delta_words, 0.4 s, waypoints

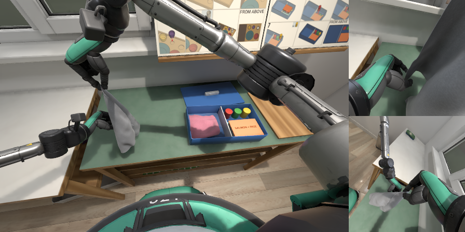R -199 228 266, -3 100 0, -100 -3 -5, 0, tips 13 39 124, 17 48 125, 6 45 63, -10 43 56, -22 42 51. L -236 460 297, 65 71 27, 39 -1 -92, 10, tips 15 -30 124, 15 -66 125, 6 -44 74, -10 -40 66, -22 -39 59. Base. Head -8 49. Camera 568, 1 81 59, 100 -1 0

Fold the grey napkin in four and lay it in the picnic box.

R right 0t505519492i504481491m500500500r500500500l501499501 L close 9t500494500i500507500m500500501r500500501l500500500 B500500500 E499499
